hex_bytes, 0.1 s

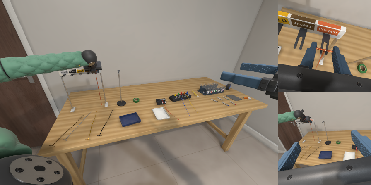R 269 98 297, -55 7 83, 83 -5 55, 110. L -334 275 825, -20 65 74, 96 0 27, 34. Camera 630, 0 48 87, 100 0 0

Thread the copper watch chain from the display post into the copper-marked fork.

8008008008008008000007FA80383E800800800FFF
